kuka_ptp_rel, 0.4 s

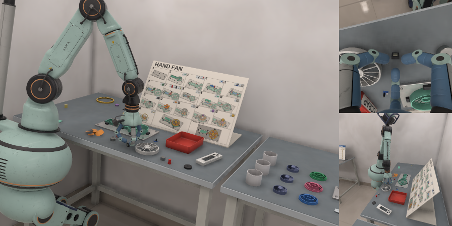R joints 58 17 133 22 26 -127, 156 -298 14, 0 0 -100, 66 75 0, 25, tips 0 -21 133, 17 10 132, -18 10 132. Torso joints 168. Base. Camera -1092 -1137 646, 84 44 -30, 49 -87 9

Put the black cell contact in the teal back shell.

PTP_REL {A1 -0.03, A2 0.13, A3 -0.03, A4 0.08, A5 -0.10, A6 -0.05}
GRIP(15.1)
SET_thumb({thumb_x 0.0, thumb_y 6.0, thumb_z 0.5})
SET_index({index_x -4.1, index_y -3.1, index_z 0.1})
SET_middle({middle_x 4.1, middle_y -2.1, middle_z 0.1})
